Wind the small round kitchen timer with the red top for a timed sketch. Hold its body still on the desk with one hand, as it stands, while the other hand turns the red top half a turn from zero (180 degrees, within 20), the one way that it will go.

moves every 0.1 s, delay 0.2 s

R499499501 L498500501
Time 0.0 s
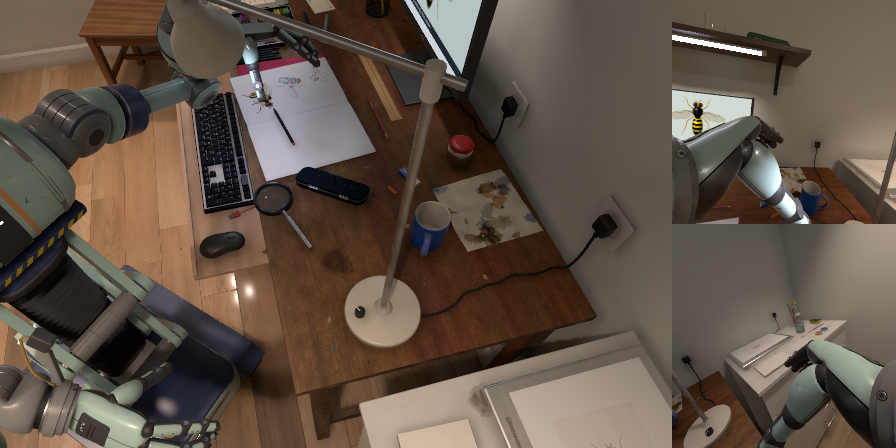C556 R446667291560565546568489427096t515488623i521606624m504606625r487607622e344676239 L476642427553564445416536460096t515512623i521394624m504394625r487393622e412691484

hold
Li501500500r500511501
Li502500500m501500500r500542494
Li502500500m502500500r502563467
Lr503550448
Lr503523456
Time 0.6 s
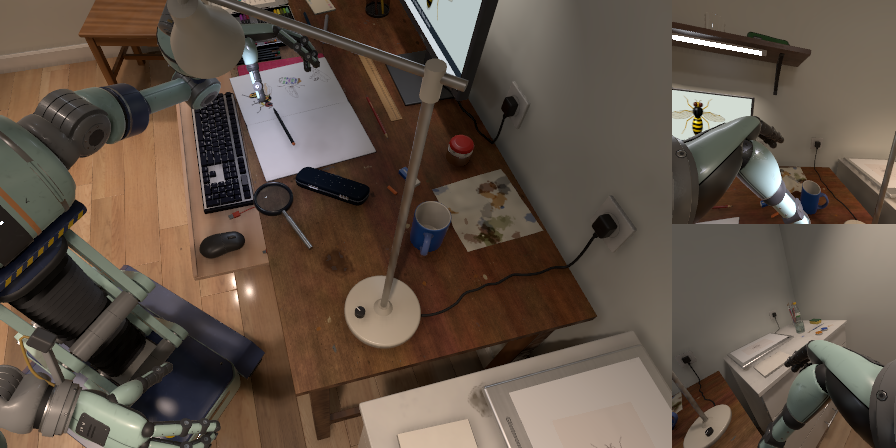C556 R446667291560565546568489427096t515488623i521606624m504606625r487607622e344676239 L476642427553564445416536460096t515512623i523395624m505394625r487423620e411691484

Lr501504479
Lr500501493
Lr500499496
Rm500498500
Ri498500500m500481499r500489501
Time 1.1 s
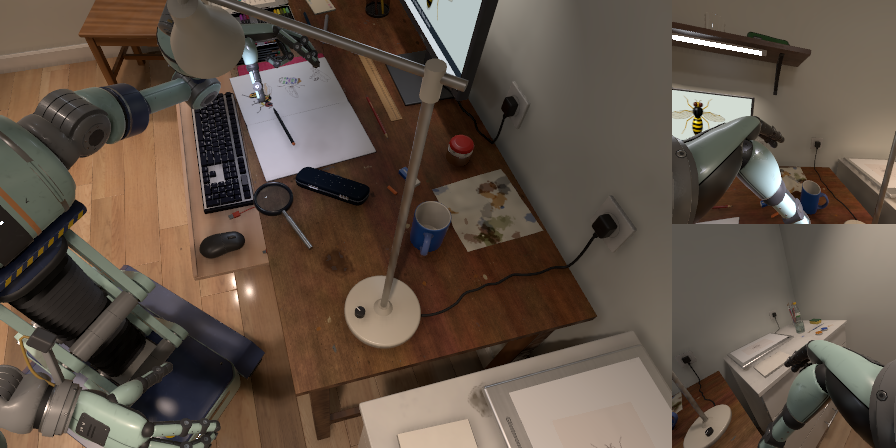C556 R446667291560565546568489427096t515488623i521606624m504606625r487607622e344676239 L476642427553564445416536460096t515512623i523394624m506394625r490461568e411691484

Ri496500500m500456485r500458494
Ri495500500m502445462r502437467
Rm502459456r503450448
Ri498500500m502483469r502478458
Rr501496480
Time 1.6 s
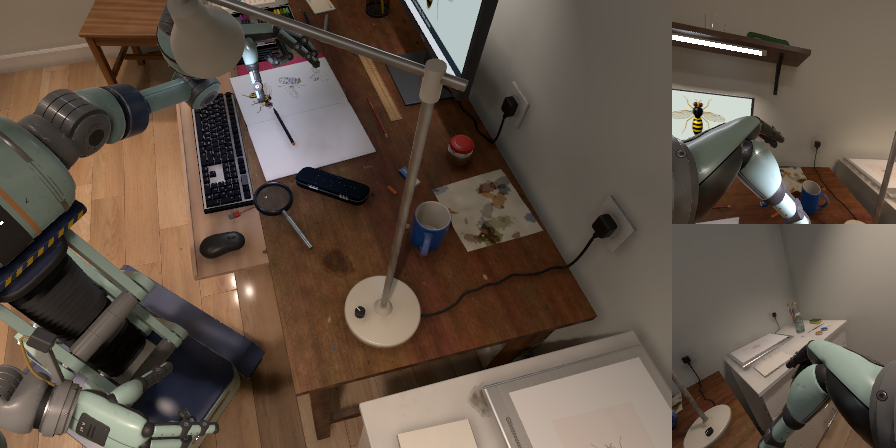C556 R446667291560565546568489427076t515488623i517605624m505552599r488550602e344676239 L476642427553564445416536460096t515512623i523394624m506394625r490460566e411691484

Rm500499494r500499493
Rm500500496r500500495
R498502501r500501496 L499502501
R498509501e501512501 L499508501e501504502
R499516500e502520501 L498516501e502511502
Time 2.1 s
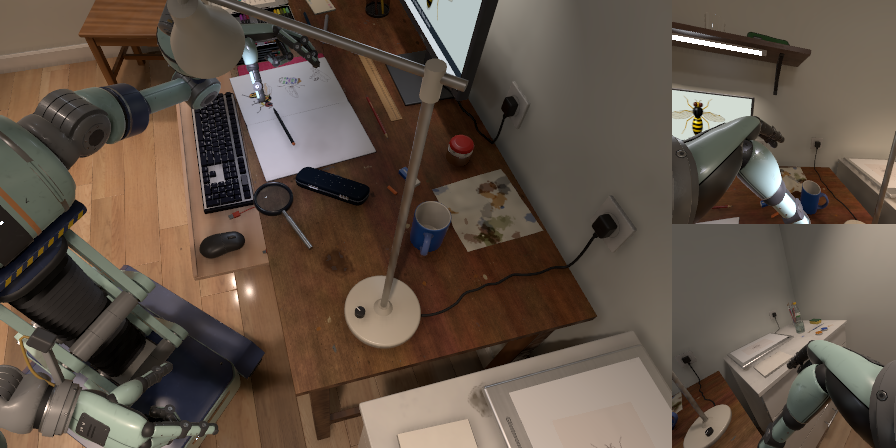C556 R446667291560565546568489427072t515488623i515605624m506544575r490540568e344676239 L476642427553564445416536460096t515512623i523394624m506394625r490460566e411691484

R499520500e503524502 L499519501e503515502
R499515501e503520502 L499514501e504511502
R499507501 L498507501e503503502
hold
hold
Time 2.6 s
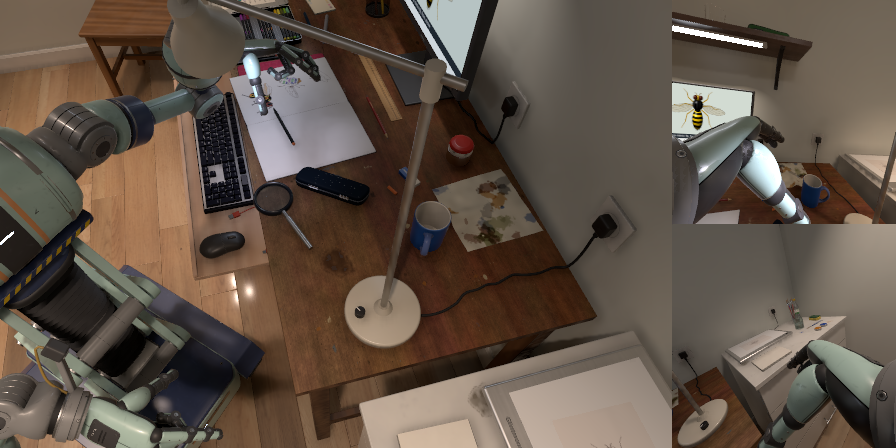C556 R446676291560565546568489427072t515488623i515605624m506544575r490540566e344685239 L476651427553564445416536460096t515512623i523394624m506394625r490460566e412700484

hold
L499500501
R499500501 Lt500499500i500504501m500501500
L505501504499499500500t500496501i500507501m500504500
L514503507498497500500t500496501m500505500
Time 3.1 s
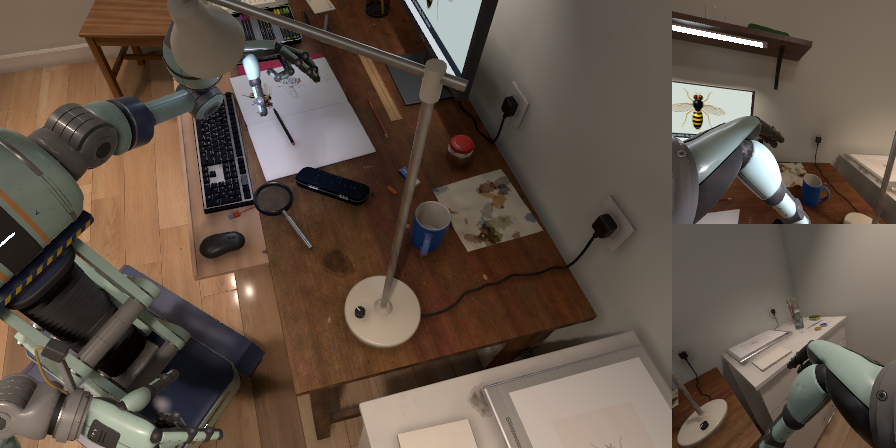C556 R446675291560565546568489427072t515488623i515605624m506544575r490540566e344685239 L476651427553564445416536460096t515512623i523395624m506394625r490460566e412700484

L524506511497494501500t500494501m500505500
L531509514495492501500t500497501m500501500
L538513517494491501500t500490502i500505501m500504501r500500498
L544517519493489501500t500499500i501500500m500502500r499500500
L548520521493488501500t500495501i500502501m500503500r500500499e504492502
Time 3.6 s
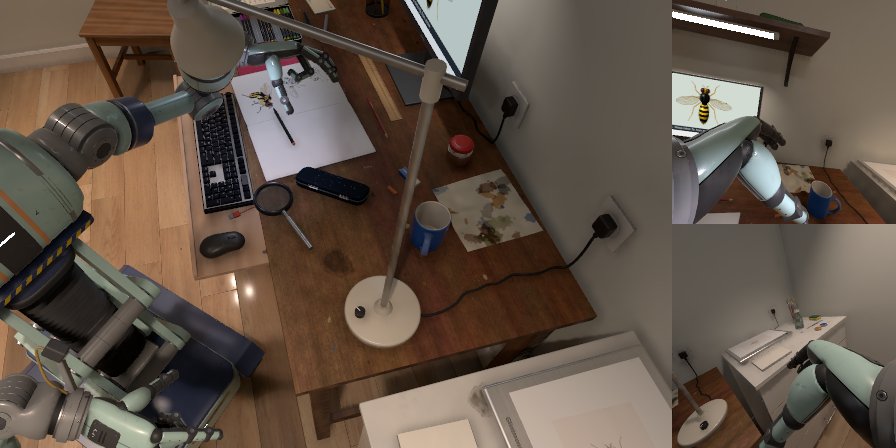C556 R446675291560565546568489427072t515488623i515605624m506544575r490540566e344685239 L489654432557562447419532450090t515506625i523402625m506399625r490460566e411700483

L548523521493488501500t500490501i500505501m500506500r500500498
L547525520493488501500t500502499i500499500m501500500r500500501
L546526520494489501500i500497499r500500501
L545528520494489501500
L544530519493489501500e515484499
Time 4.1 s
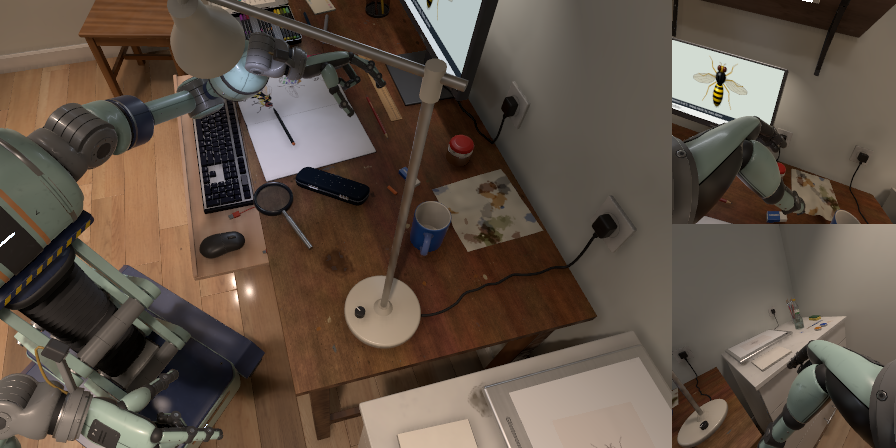C556 R446675291560565546568489427072t515488623i515605624m506544575r490540566e344685239 L515667442566558452431522431079t515499626i523405626m506404626r490460565e412700483

L543532519493489501500
L541533519494489501500t500501500
L540534519494489501500
L539535519494489500500
L537536519495490500500
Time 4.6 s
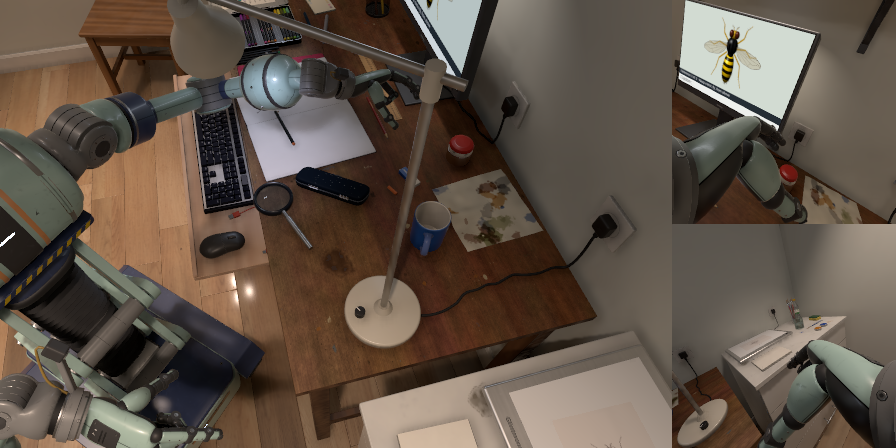C556 R446675291560565546568489427072t515488623i515605624m506544575r490540566e344685239 L540685451573556459445512417088t515505624i523402625m507402626r490460566e419695481

L536535518495491501500
L532532515495492501500
L527528511496493500500
L520522507497494500500
L514516506497496500500
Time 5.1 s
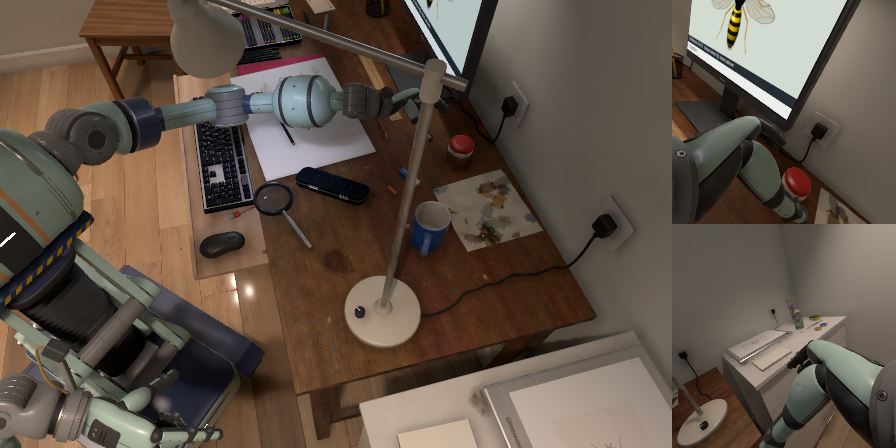C556 R446675291560565546568489427072t515488623i515605624m506544575r490540566e344685239 L562706460578554467460502408088t515505624i523402625m507402626r490460566e433697468

L507509504498497500500
L501503502
hold
hold
hold
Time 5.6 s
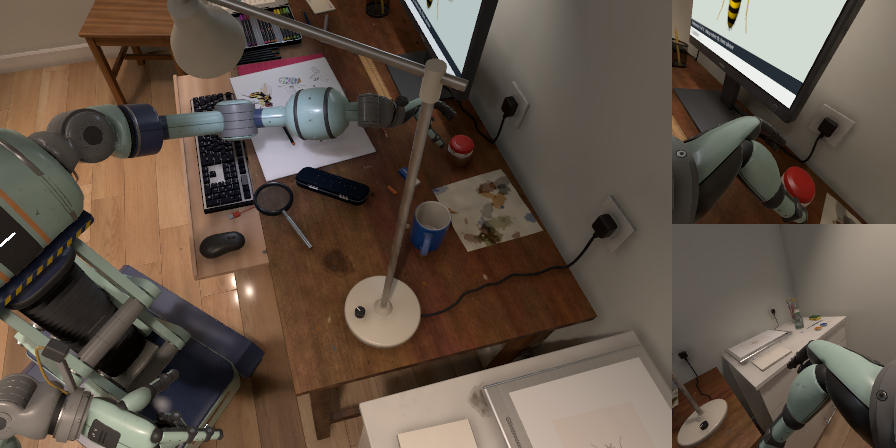C556 R446675291560565546568489427072t515488623i515605624m506544575r490540566e344685239 L567710462579553469464500407088t515505624i523402625m507402626r490460566e437699462

hold
hold
L496499502
hold
L496499502
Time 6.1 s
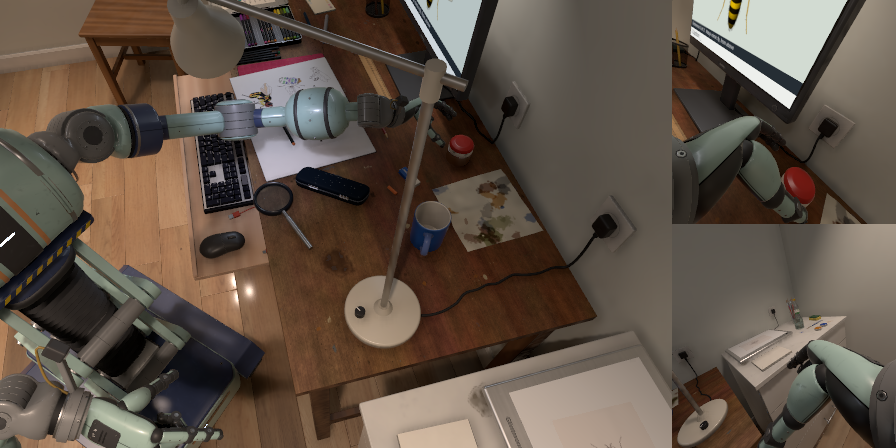C556 R446675291560565546568489427072t515488623i515605624m506544575r490540566e344685239 L567710462579553469464500407088t515505624i523402625m507402626r490460566e437699462

hold
hold
L502508499
L506518497
L510526495
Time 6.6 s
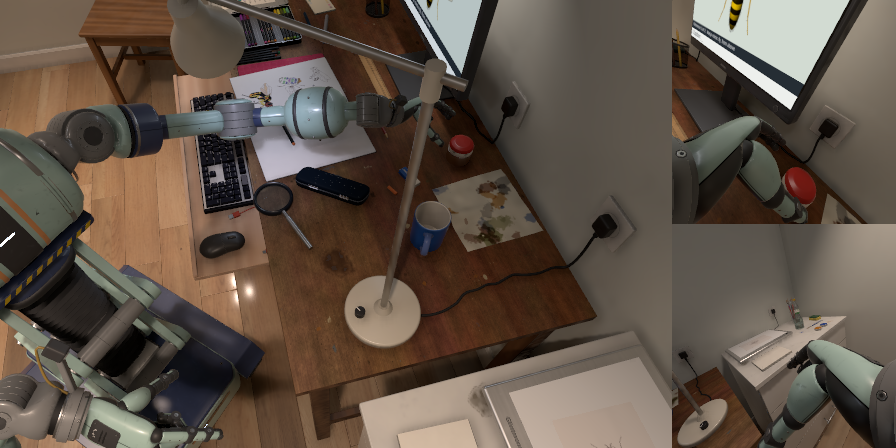C556 R446675291560565546568489427072t515488623i515605624m506544575r490540566e344685239 L566710462579553469464500407088t515505624i523402625m507402626r490460566e437699462

L513527495t500498500i500502500m500501500
L513524494t500495500i500505500m500504500
L511519495t500495500
L508513496t500495500i500505500m500505500
L505508497t500498500i501500500m499500500
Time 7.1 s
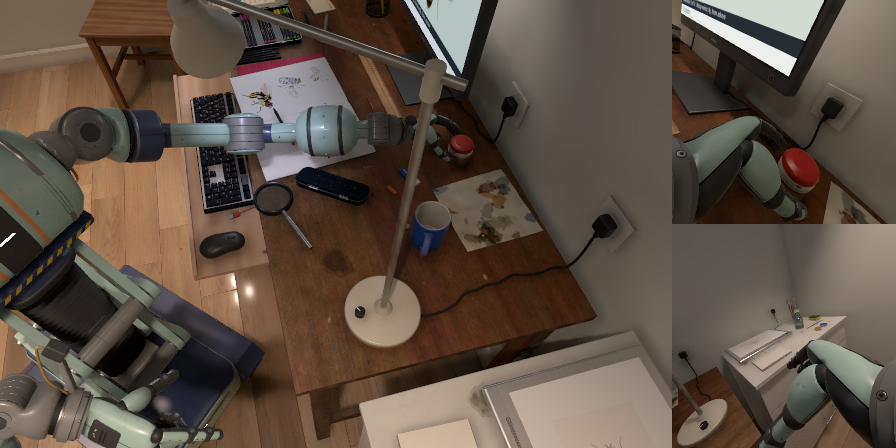C556 R446675291560565546568489427072t515488623i515605624m506544575r490540566e344685239 L574724459579553469463500407081t515501624i523406625m507404625r490460566e442701452

L501503498t500494501i500503501m500503500
Lt500499500i500501500m500501500
Lt500497500
Lt500491500i500504500m500504500r500500498
Lt500499500i500501500m500503500r500500501
Lt500498500i500503500m500506500r500500501
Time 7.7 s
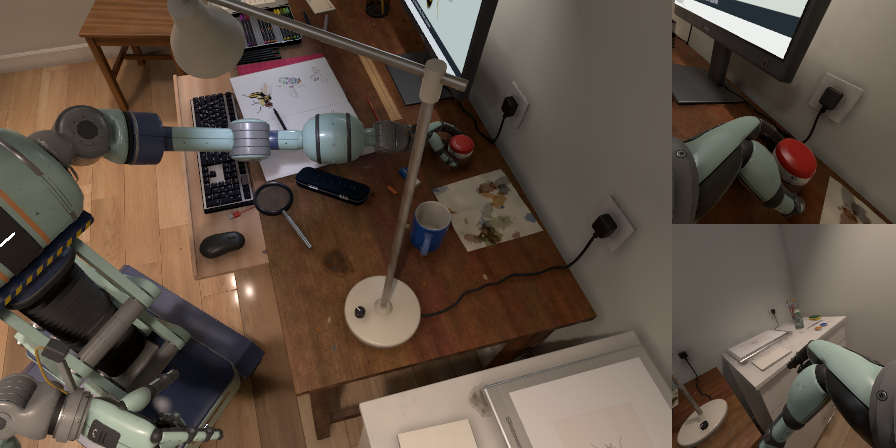C556 R446675291560565546568489427072t515488623i515605624m506544575r490540566e344685239 L577727458579553469463500407072t515496625i524409626m506408626r490460566e446699445

Lt500498500i500505500m500507500
Lt500493500i500509500m500510500
Lt500490500i500511500m500505500
Lt500497500i500499500m500502500r500500499
Lt501488499i499501500m500505499r500500497
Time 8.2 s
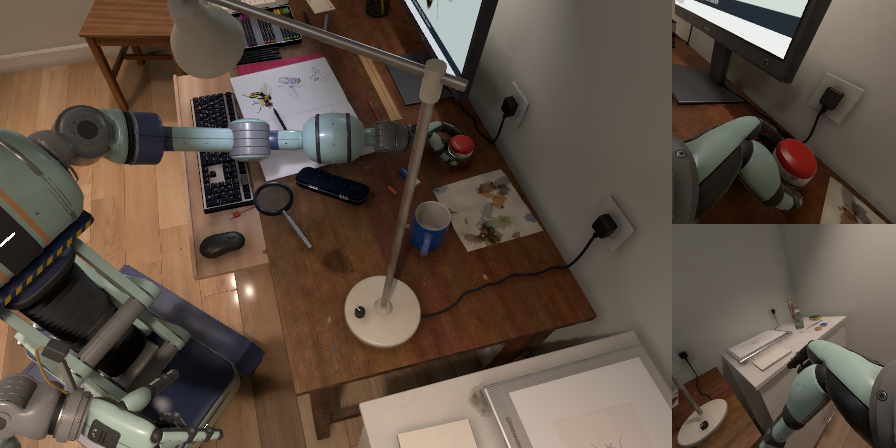C556 R446675291560565546568489427072t515488623i515605624m506544575r490540566e344685239 L577727458579553469464500407059t515490625i524416626m506416626r490460566e446699445

Lt501480497i499506499m500509497
Lt501480497i499508499r500500497
Lt501478496i500512498m499514497r500500497
hold
Li499511499r500500497
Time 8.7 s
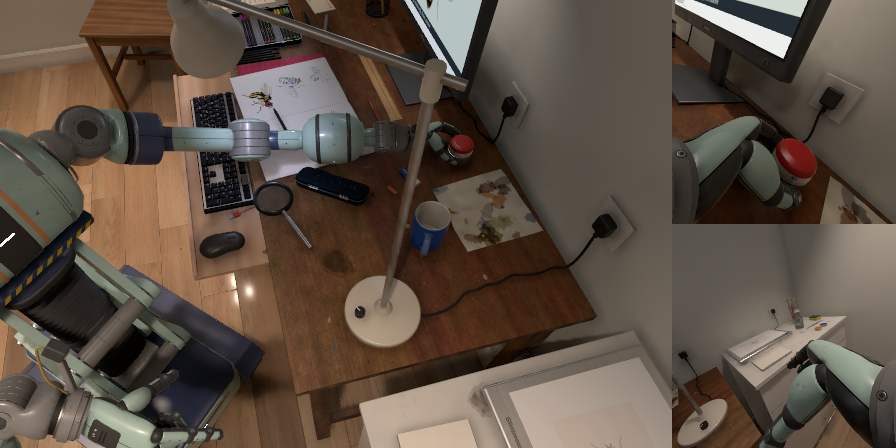C556 R446675291560565546568489427072t515488623i515605624m506544575r490540566e344685239 L577727458579553469464500407056t515488625i523417625m507417625r490459563e446699445

Lm500513498
Lr500499497
hold
hold
Lr500499498
L497498500
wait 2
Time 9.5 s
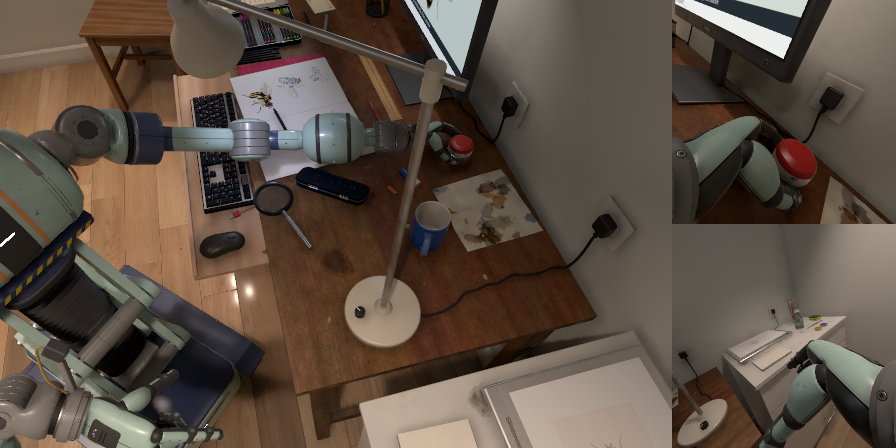C556 R446675291560565546568489427072t515488623i515605624m506544575r490540566e344685239 L577727458579553469464500407056t515489624i523418625m506418625r490458557e446699445

hold
R500497502503497501500t500503501i500497501 L493490498
R501495503506493503500t500505501i500496501 L488481496
R502493504509489504500i500496501 L481477492500503499500
R503492505512487504500t500504501i500496501 L475478487500508499500e484506524
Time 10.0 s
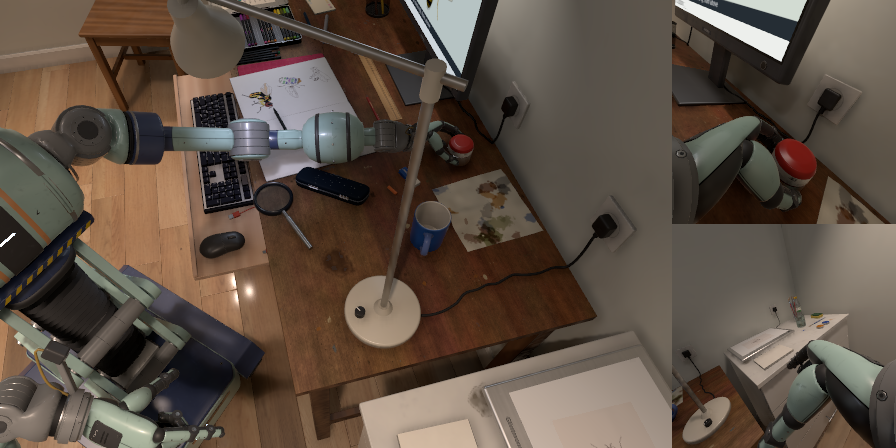C556 R446675291558565550570493429070t515489623i515604624m506544575r490540566e344685239 L577725457579553469464500407056t515489624i523418625m506418625r490458556e446699446

R505492506516485505500t500504501i500495501 L468481480500512500500e479504530
R506491508520483506500t500509502i500490502m500500498r500500498 L462483475500514500500e476502532
R507491508522483506500t500501500i499500500m500500499r500500499 L459487471500515500500e476499530
R507493509523484505500t500504501i500496501 L458490469500516500500
R506494509524485505500t500508501i500492501m500500497r500500497 L459492468499516500500
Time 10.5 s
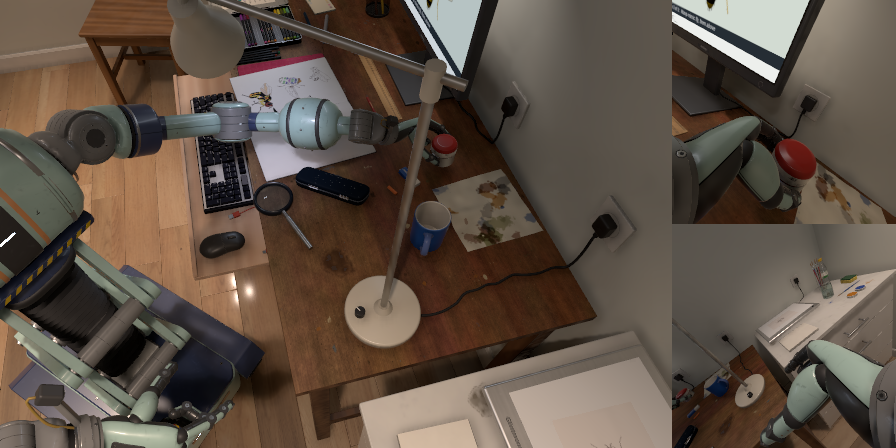C556 R449671295534550580586518452056t515498626i516594627m506544574r490540565e345685239 L561715446572553456448501415056t515489624i523418625m506418625r490458556e434702464

R506495510525487505500t500512501i500487501 L460493468499515500500
R506497511526489506500t500512501i500489501m500500497r500500497 L461495467500515500500
R506498511527490506500t500490498i500511498m500500503r500500503 L461496466500516500500e489493512
R505499511527491506500i500515498r500500504 L462497465500516500500e491492510
R505500512527493506500 L462497465499516500500e494494507
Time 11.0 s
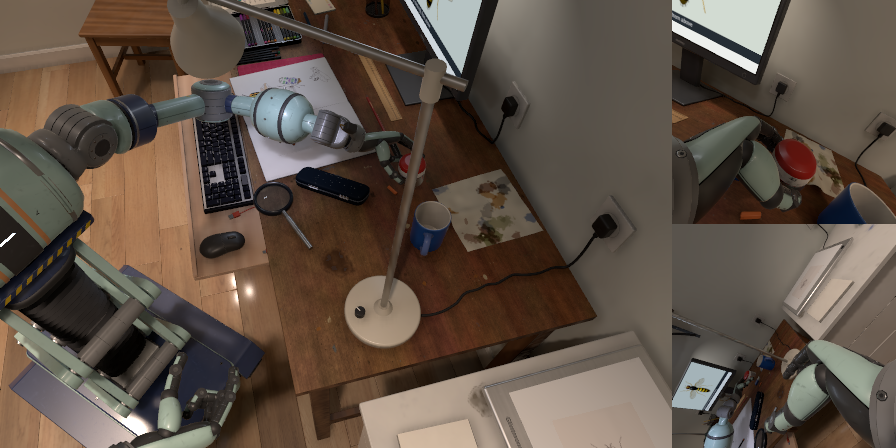C556 R452667301509508599591540489039t515510627i515583628m506544570r490540562e352694245 L539712427558553438426501432056t515489624i523418625m506418625r490458556e420699478

R504500513527495506500 L463497464499516500500e497495504
R504501513527496507500 L464498463500515500500e501494502
R504501513527498509500 L466498462500515500500e504492501
R504503514528499510500 L466500461500516500500e507492500
R503503514527501510500 L466501461499516500500e509491499
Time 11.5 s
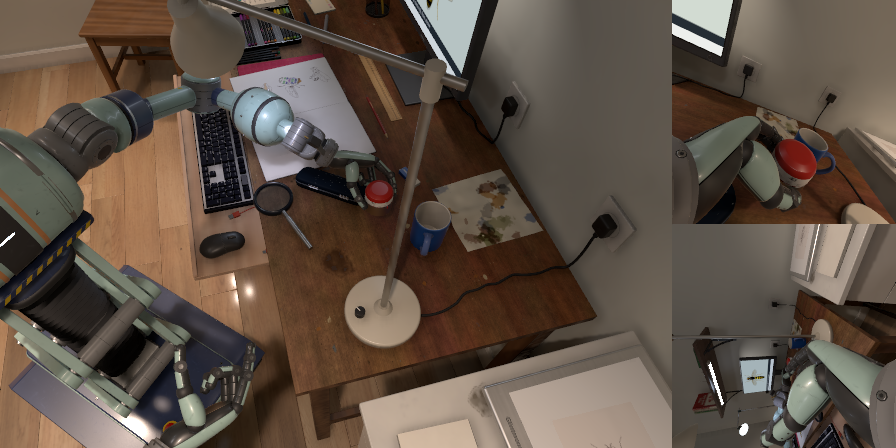C556 R456665308501454589584548524061t515495625i515598626m506544574r490540566e358711259 L518711405536553423409500458056t515489624i523418625m506418625r490458556e413696484

R502503514526502511500 L467502461499515500500e512491497
R502502514526503512500 L468502461500515500500
R502504515525504514500 L469503461500515500500
R502505515524504515500 L471504460500515500500
R501505515523505516500 L473505459500515500500
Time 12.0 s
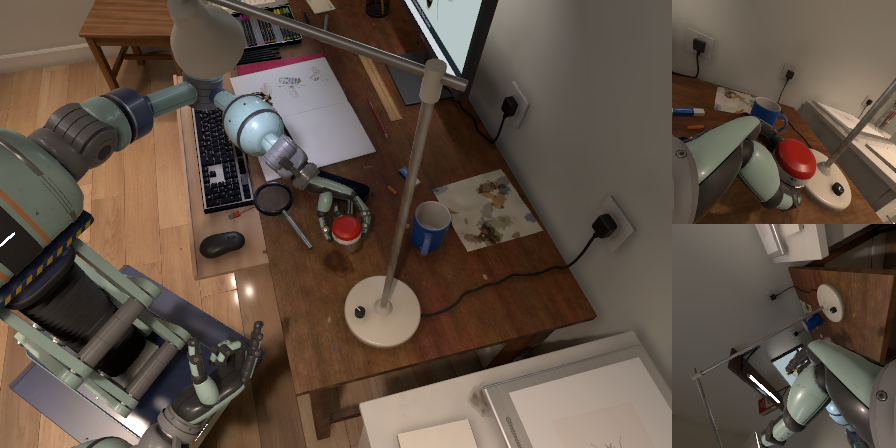C556 R458666313516421559576548544061t515495624i515598626m506544574r490540566e355723269 L502712384515553417402500482056t515489624i523418625m506418625r490458556e415694485

R501504516522506517500 L474507458500515500500
R501503516521506518500 L475509458500515500500
R501502515520505518500 L478511461500513500500
R501503513518505518500e515457465 L482512466500511499500
R501504512517506520500 L486514472500507499500
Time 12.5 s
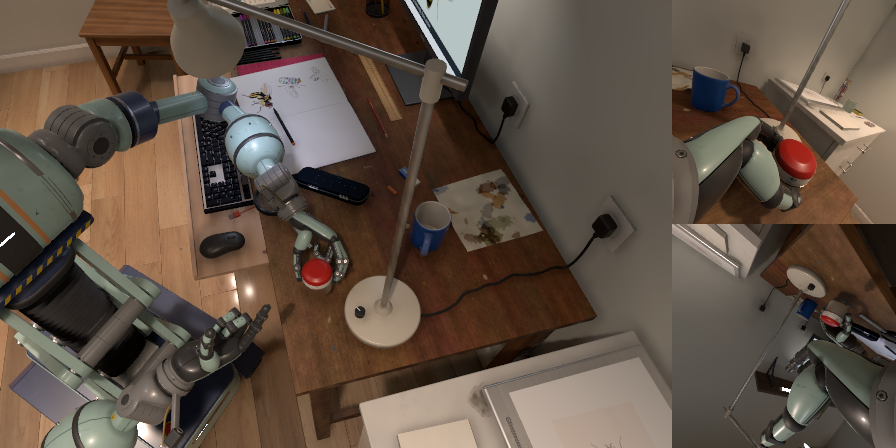C556 R461669320546414520566549557061t515495624i515598626m506544574r490540566e350726269 L487717361492553416400500510056t515489624i523418625m506418625r490458556e423696478

R501506513516506522500 L489516478
R502507513516505523500 L492517486
R502507514515504524500 L495514493
R503507514514503525500 L497509498
R503507514513502526500 L498503500
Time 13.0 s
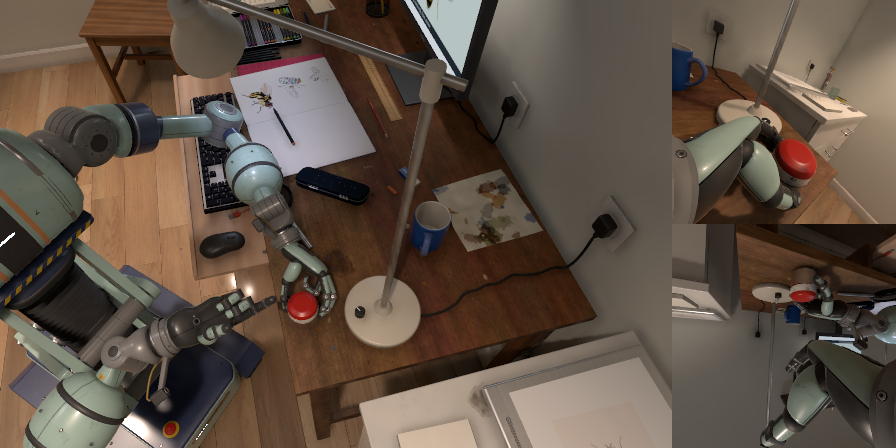C556 R464674325579440487551552568061t515495624i515598626m506544574r490540566e363702256 L481726348485553417402500518056t515488624i523418625m506418625r490458556e425709467

R503508513512501527500
R503509512512500527500
R504509512512499527500
R504510511511498527500
R504511511510497528500
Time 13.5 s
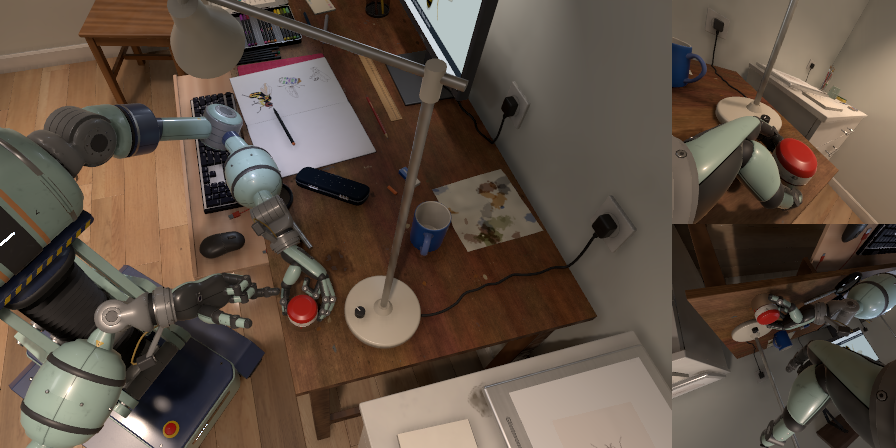C556 R467680331596483476529554579061t515495624i515598626m506544574r490540566e372690258 L480727348485553416402501518055t516488624i523418625m506418625r490458556e425710467

R505512510510495528500
R506513511510494527500
R506514510509493527500e511490511
R506515510509491526500e512497515 Le506500494
R506517510510490526500
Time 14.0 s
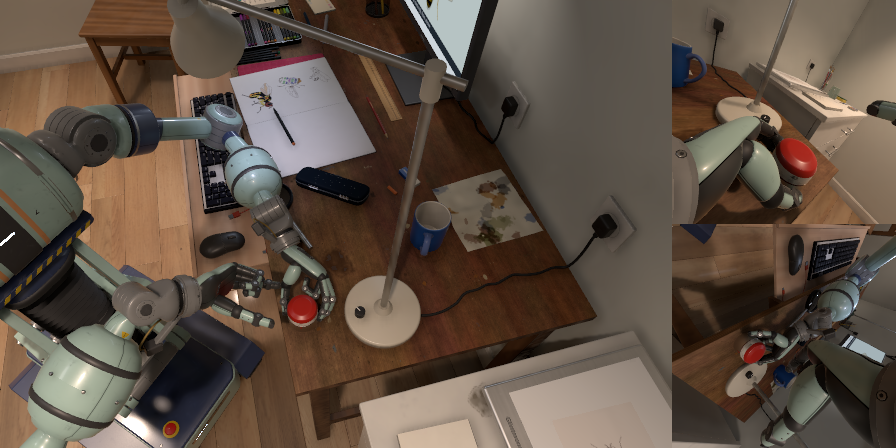C556 R470688337592536485497544590061t515495624i515598626m506544574r490540566e379675261 L480727348485553417402501518055t516488624i523418625m506418625r490458556e425710467

R506517509510489525500
R506518509510488523500
R505517509510488520500 Lt499478497r500499500
R504516508509489517500
R503512506507491513500e514502528
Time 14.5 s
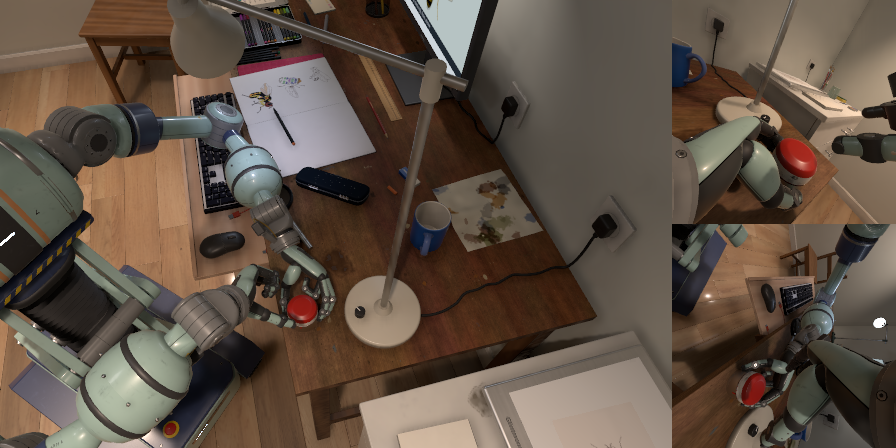C556 R473699342567573512464518592061t515495624i515598626m506544574r490540566e386675271 L480727348485553416402501518055t516488624i523418625m506418625r490458556e425709467

R502510505505493510500e512495524
R500505503503496506500e509496518
Re506498511
hold
Lt498478496i500510499
